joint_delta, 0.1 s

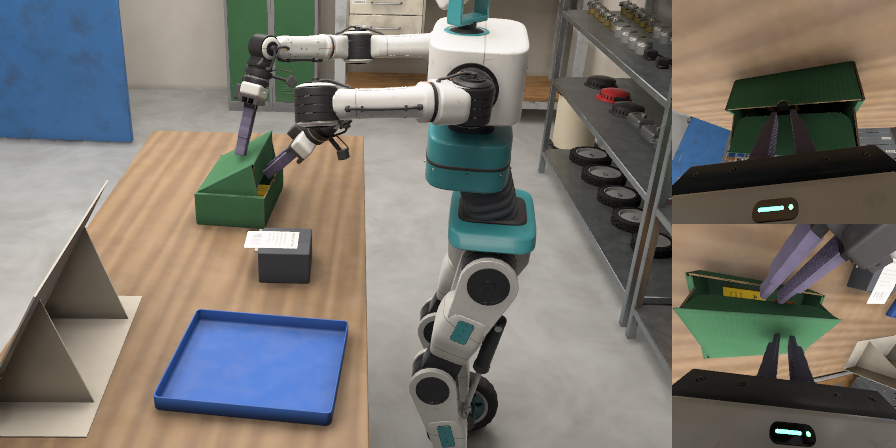R joints 83 11 -75 65 -97 77 48, 596 30 159, 16 35 -92, -10 94 33, 16. L joints 92 23 -113 115 -147 66 110, 524 11 108, 69 -21 -70, 12 98 -18, 24. Torso joints 387. Base. Camera 58 1769 868, 15 -88 -45, -98 -18 2

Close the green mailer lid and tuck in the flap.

R486507493517495493510501 L496500499503488504504499 B500500500
